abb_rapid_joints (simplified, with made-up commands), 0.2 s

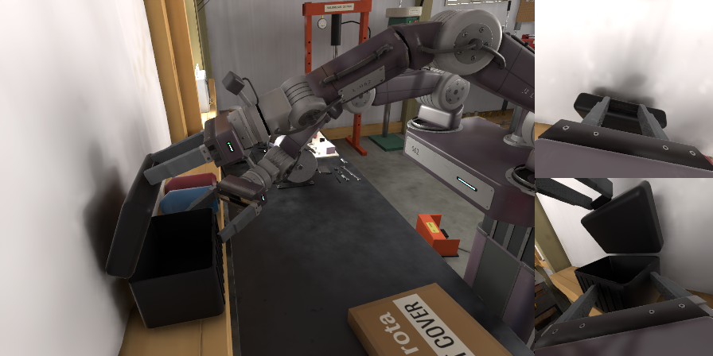R joints -11 78 55 131 43 -146, 736 74 91, 73 66 -18, 67 -75 -1, 110. L joints -6 49 66 40 -9 -38, 787 141 263, 95 0 -32, 0 -100 0, 60. Torso joints 870. Camera 671 666 483, -11 -89 -45, -99 15 -6
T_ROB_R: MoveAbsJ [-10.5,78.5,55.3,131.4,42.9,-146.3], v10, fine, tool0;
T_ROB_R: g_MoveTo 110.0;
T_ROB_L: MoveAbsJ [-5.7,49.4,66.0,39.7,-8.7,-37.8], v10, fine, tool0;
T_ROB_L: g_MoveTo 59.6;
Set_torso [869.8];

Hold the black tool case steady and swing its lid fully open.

T_ROB_R: MoveAbsJ [-10.5,78.8,54.8,130.7,42.9,-145.7], v20, fine, tool0;
T_ROB_L: MoveAbsJ [-5.8,50.4,64.8,35.7,-9.7,-33.5], v80, fine, tool0;
T_ROB_L: g_MoveTo 77.6;
